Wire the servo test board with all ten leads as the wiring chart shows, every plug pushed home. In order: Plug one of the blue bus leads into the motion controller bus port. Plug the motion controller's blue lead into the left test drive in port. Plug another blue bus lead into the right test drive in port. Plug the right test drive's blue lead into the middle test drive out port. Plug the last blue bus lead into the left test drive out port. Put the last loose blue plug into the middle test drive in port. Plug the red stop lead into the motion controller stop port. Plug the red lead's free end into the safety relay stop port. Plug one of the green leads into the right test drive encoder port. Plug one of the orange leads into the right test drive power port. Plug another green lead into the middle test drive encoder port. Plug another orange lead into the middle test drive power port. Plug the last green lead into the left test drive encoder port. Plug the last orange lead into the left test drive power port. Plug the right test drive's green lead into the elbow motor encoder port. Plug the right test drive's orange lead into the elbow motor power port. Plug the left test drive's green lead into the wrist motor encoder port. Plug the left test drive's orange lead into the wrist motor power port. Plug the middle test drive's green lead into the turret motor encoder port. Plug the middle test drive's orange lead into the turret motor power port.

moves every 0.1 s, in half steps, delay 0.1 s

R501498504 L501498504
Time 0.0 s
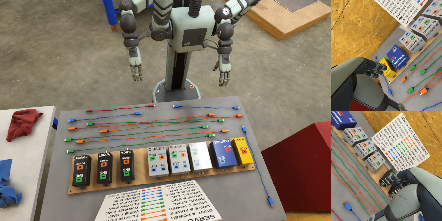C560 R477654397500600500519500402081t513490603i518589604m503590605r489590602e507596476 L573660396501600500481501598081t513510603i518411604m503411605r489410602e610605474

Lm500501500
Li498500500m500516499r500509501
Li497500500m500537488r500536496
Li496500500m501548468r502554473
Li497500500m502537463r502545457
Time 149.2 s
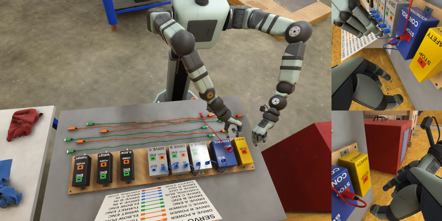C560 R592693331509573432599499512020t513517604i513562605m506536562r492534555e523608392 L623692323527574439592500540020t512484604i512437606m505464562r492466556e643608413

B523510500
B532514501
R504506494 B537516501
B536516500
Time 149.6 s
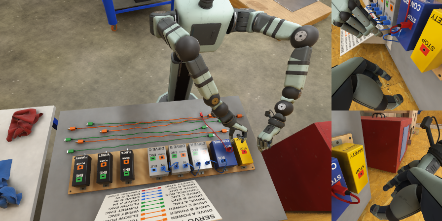C560 R598692321510573432599499513020t513517604i513562605m506536562r492534555e528609383 L629692313527574439591500540020t512484604i512437606m505464562r492466556e648608404

B531513500
B520509500
B508504500
hold
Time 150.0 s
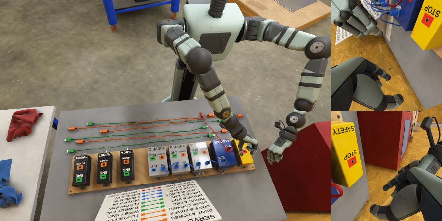C560 R606693310509573433599499513020t513517604i513562605m506536562r492534555e535608371 L636693301527575439592500540020t512484604i512437606m505464562r492466556e655607393

hold
hold
hold
hold
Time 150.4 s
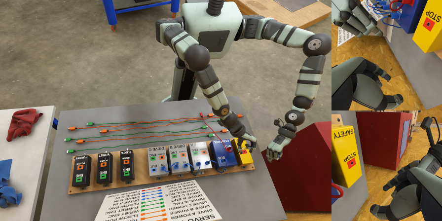C560 R604692312510573432599499513020t513517604i513562605m506536562r492534555e536608371 L635691303527574439592500540020t512484604i512437606m505464562r492466556e655607393

hold
hold
hold
hold
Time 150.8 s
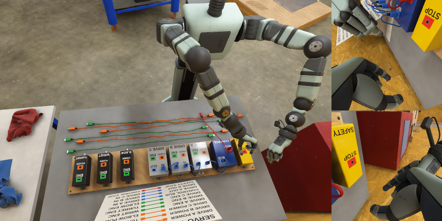C560 R605693311509573432599499513020t513517604i513562605m506536562r492534555e536608371 L635692303527574439592500540020t512484604i512437606m505464562r492466556e655608392

R486494491497490499500 L479500519512502504500t500498500i500503500
R472492478497480497500 L459502537527504509500t500495500i500506500
R458486469496470495500 L434500557540506515500
R448484464493464494500 L420500571550508519500t500499500i500502500
